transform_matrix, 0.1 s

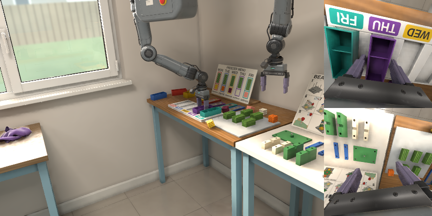R 133 -525 1041, 0 0 -100, 0 100 0, 94. L 247 -21 840, 0 0 -100, 35 94 0, 66. Base. Camera -1149 -1015 1400, 68 67 -30, 68 -73 -9
right matrix: -1.000 0.000 0.000 0.133 0.000 1.000 0.000 -0.525 0.000 0.000 -1.000 1.041; gripper: 0.094
left matrix: -0.938 0.346 0.001 0.247 0.346 0.938 0.001 -0.021 -0.001 0.001 -1.000 0.840; gripper: 0.066
base: 0.000 0.000 0.000

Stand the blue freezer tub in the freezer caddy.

left matrix: -0.938 0.346 0.002 0.251 0.346 0.938 -0.001 -0.007 -0.002 0.000 -1.000 0.866
